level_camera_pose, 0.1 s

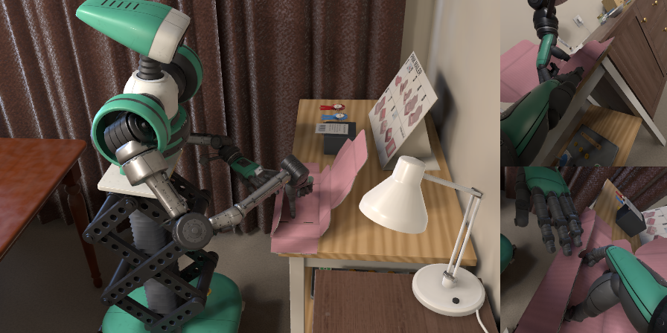R 86 982 1375, 2 100 2, 16 -2 99, 89, tips 15 -7 124, 23 96 126, 6 98 124, -10 41 62, -22 40 56. L -36 1015 1461, 28 91 -29, -62 40 68, 28, tips 55 -104 74, 26 -141 100, 4 -154 102, -19 -149 91, -40 -125 83. Base. Camera 1798, -3 52 85, 100 5 0
R521746594502600502516498599089t500500500i500500500m500500500r500500500l500500500 L491754615528591471438540568028t500500500i500500500m500500500r500500500l500500500 B500500500

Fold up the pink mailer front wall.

R521750593500600501516499599074t500505501i500501501m500499501r499500500l500500499 L486756616531587462445549568028i500497495m501500500r496501501l499500500
